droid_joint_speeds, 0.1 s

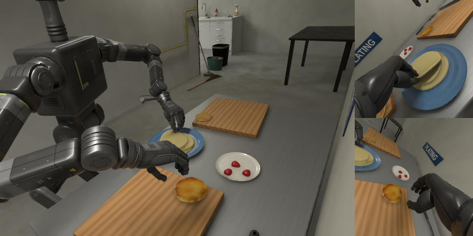R joints 1 68 4 111 91 -51 -26, 438 -344 174, 23 18 -96, 76 59 29, 32, tips 15 23 124, 21 71 125, 4 71 125, -13 70 122, -28 73 109. L joints 68 54 -105 122 10 -28 61, 381 77 48, 19 -22 -96, -61 74 -29, 0, tips 14 -38 126, 21 -52 126, 3 -52 126, -12 -47 122, -28 -49 109. Torso joints 324. Base. Camera 547 -786 579, -15 87 -47, 99 13 -8

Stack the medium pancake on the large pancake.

[0.00, 0.00, 0.00, 0.00, 0.00, 0.00, 0.00, 0.66, 0.000, 0.000, 0.000, 0.000, 0.000, 0.000, 0.000, 0.000, 0.000, 0.000, 0.000, 0.000, 0.000, 0.000, 0.000, 0.00, 0.00, 0.00, 0.00, 0.00, 0.00, 0.00, 0.93, -0.004, 0.045, 0.000, 0.000, -0.041, 0.005, -0.004, -0.043, 0.001, 0.000, -0.048, 0.000, 0.000, -0.048, 0.000, 0.000, 0.000, 0.000, 0.00]
